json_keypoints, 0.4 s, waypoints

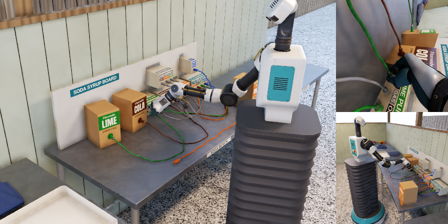R 636 -353 59, 55 -40 -73, 45 88 -14, 3, tips 15 34 125, 15 60 126, 7 45 62, -10 43 56, -22 42 51. Base. Camera 126 1572 1053, 19 -88 -44, -98 -22 1
{"arm": {"points": [570.4, -305.0, 147.6, 631.4, -362.7, 61.1, 641.6, -342.6, 57.9], "thumb": [15.4, 34.5, 124.6], "index": [15.4, 59.6, 126.4], "middle": [6.7, 44.9, 62.4], "ring": [-9.9, 43.0, 55.5], "little": [-21.9, 41.9, 50.6]}, "base": [0.0, 0.0, 0.000]}

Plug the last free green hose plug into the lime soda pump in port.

{"arm": {"points": [578.7, -309.2, 151.9, 638.0, -363.3, 62.1, 646.6, -345.5, 59.3], "thumb": [16.8, 49.6, 119.6], "index": [18.6, 43.0, 121.2], "middle": [6.6, 44.9, 62.8], "ring": [-10.3, 42.6, 55.7], "little": [-21.4, 41.7, 50.9]}, "base": [0.1, 0.1, 0.000]}
